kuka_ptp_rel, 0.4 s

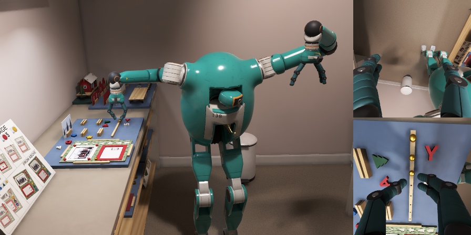R joints -60 8 75 117 -103 96 30, -193 -549 66, 0 -1 -100, 8 100 -1, 22, tips 0 -20 145, 12 19 146, -12 19 146. L joints -54 107 108 123 -55 109 -41, 268 348 335, 0 0 -100, 0 -100 0, 126, tips 0 75 145, 12 -74 147, -12 -74 147. Torso joints 445. Base. Camera 1666 -434 745, -93 11 -35, 13 99 -3

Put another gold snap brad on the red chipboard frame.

R: PTP_REL {A1 0.39, A2 -0.33, A3 -0.68, A4 -0.55, A5 -0.79, A6 -0.64, A7 -0.64}
R: GRIP(22.4)
R: SET_thumb({thumb_x 0.0, thumb_y 1.2, thumb_z 0.0})
R: SET_index({index_x 0.0, index_y -1.1, index_z 0.5})
R: SET_middle({middle_x 0.0, middle_y -1.2, middle_z 0.0})
